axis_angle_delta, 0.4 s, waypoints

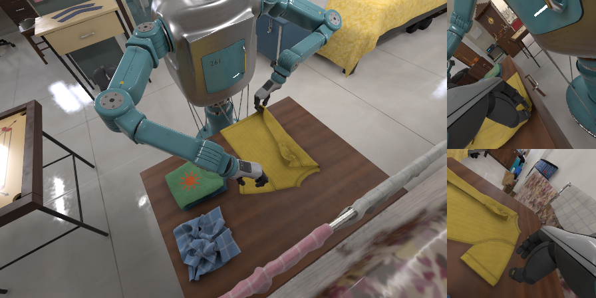R 599 -187 802, 0 1 -100, 50 87 0, 32, tips 15 24 124, 21 70 126, 4 70 126. L 301 87 752, 0 -6 -100, -3 100 -6, 0, tips 16 -42 123, 21 -56 125, 4 -56 124. Base. Camera 859 -356 1430, -55 21 -81, 51 85 -12

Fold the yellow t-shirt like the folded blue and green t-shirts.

right position: 0.0 0.0 0.0; rotation: 0.93 -0.35 0.12 0.1; gripper: 3.2; thumb: 0.0 0.0 0.0; index: 0.0 0.0 0.0; middle: 0.0 -0.1 0.0
left position: 0.1 -1.8 -0.2; rotation: 0.97 0.04 -0.25 4.2; thumb: 0.1 -1.0 -0.3; index: -0.1 0.9 -0.3; middle: 0.0 0.3 -0.1
base: 0.0 0.0 0.0
